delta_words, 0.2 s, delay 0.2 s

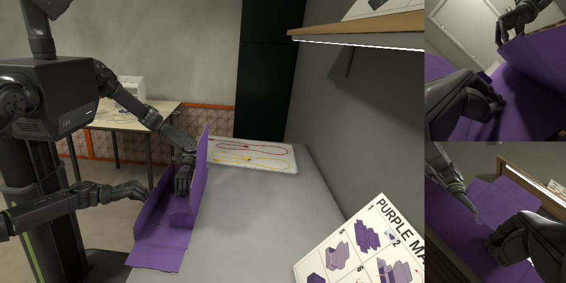R -209 519 685, 74 65 15, 64 -76 13, 0, tips 12 38 100, 20 42 105, 3 40 104, -10 39 101, -23 44 92. L -109 560 761, -7 88 -47, 18 47 86, 0, tips 12 -42 99, 21 -40 105, 3 -40 103, -10 -42 102, -23 -44 92. Base. Camera 1392, 1 40 92, 100 -3 0

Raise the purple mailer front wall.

R right 50 down 13 near 6 tipnear 2 cw 1 tipleft 13t498499501i500499500m500501501r499503501l500500500 L left 1 down 10 cw 1 tipleft 1t496504501i501498500m500500502 B500500500
